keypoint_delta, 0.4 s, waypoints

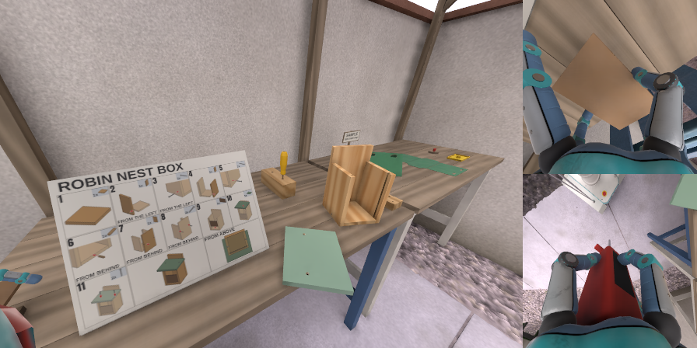R 300 99 5, -2 100 1, 70 1 71, 34, tips 0 -25 122, 22 0 122, 0 23 122, -25 0 122. L -524 341 174, 0 100 1, 48 1 -88, 78, tips 0 46 123, 98 0 106, 0 -46 123, -98 0 107. Base. Head 35 25. Camera 1270, 0 42 91, 100 0 0

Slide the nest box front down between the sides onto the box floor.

R500499500510500510490500490t500539470i453500449m502452450r550500450 L545477396575468506567510459t500475494i499500500m500536489r500500500 B500500500 E500501
